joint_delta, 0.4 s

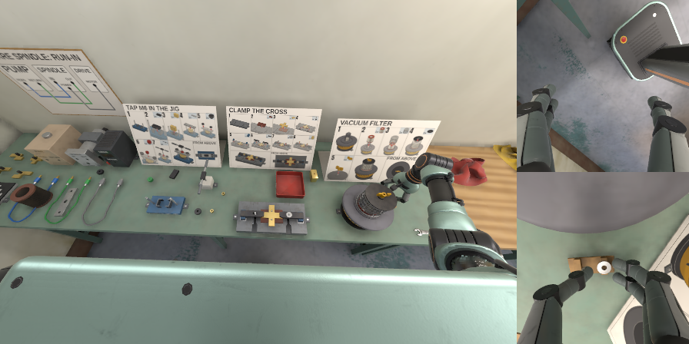R joints 22 40 55 37 -84 -49, 473 -574 898, 0 0 -100, 89 45 0, 27, tips 0 -23 146, 12 21 146, -12 21 146. L joints -58 32 123 18 -62 69, 109 330 832, 0 0 -100, -64 -77 0, 126, tips 0 75 145, 12 -74 147, -12 -74 147. Torso joints 861. Base. Camera 121 2 1609, 54 2 -84, 3 -100 0

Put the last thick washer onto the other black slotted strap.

R506492479492515491499t500501500i500500500m500500500 B500500500
